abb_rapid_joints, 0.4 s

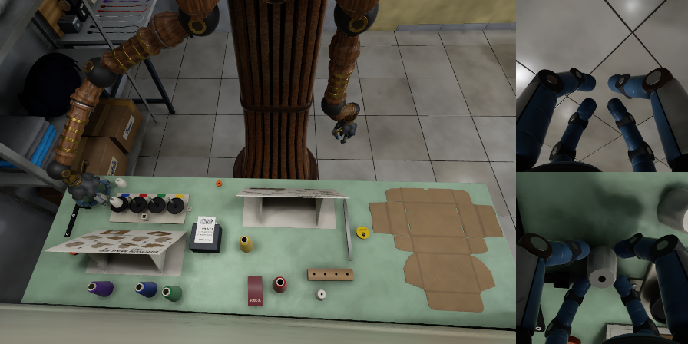R joints 87 68 -110 56 81 -62 -77, 451 -836 787, -1 0 -100, 60 80 0, 52, tips 0 -36 179, 36 0 179, 0 36 178, -35 0 178. L joints 91 -1 50 50 0 -50 -51, -178 441 426, 0 0 -100, 0 -100 0, 30, tips 0 24 178, 25 0 179, 0 -25 179, -25 0 179. Torso joints 475. Base. Camera 908 17 1975, -46 -7 -89, -6 100 -5
T_ROB_R: MoveAbsJ [87.0,68.1,-110.1,56.4,81.1,-62.1,-77.4], vmax, fine, tool0;
T_ROB_R: g_MoveTo 51.7;
T_ROB_R: Set_thumb [0.0,-35.7,178.8];
T_ROB_R: Set_index [35.5,-0.1,178.5];
T_ROB_R: Set_middle [-0.1,35.7,178.4];
T_ROB_R: Set_ring [-35.4,0.4,178.5];
T_ROB_L: MoveAbsJ [90.6,-0.7,50.2,50.3,0.5,-49.9,-51.1], vmax, fine, tool0;
T_ROB_L: g_MoveTo 29.5;
T_ROB_L: Set_thumb [0.0,24.4,178.4];
T_ROB_L: Set_index [24.6,0.0,178.7];
T_ROB_L: Set_middle [0.0,-24.7,178.8];
T_ROB_L: Set_ring [-24.5,-0.1,178.7];
Set_torso [474.6];
Set_base [0.0,0.0,0.0];

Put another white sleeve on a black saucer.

T_ROB_R: g_MoveTo 29.5;
T_ROB_R: Set_thumb [0.0,-25.0,177.9];
T_ROB_R: Set_index [24.4,-0.1,177.2];
T_ROB_R: Set_middle [-0.1,25.0,177.1];
T_ROB_R: Set_ring [-24.7,0.4,177.1];
T_ROB_L: g_MoveTo 30.2;
T_ROB_L: Set_thumb [0.0,25.3,178.3];
T_ROB_L: Set_ring [-24.6,-0.1,178.7];
Set_base [0.0,-0.1,0.0];
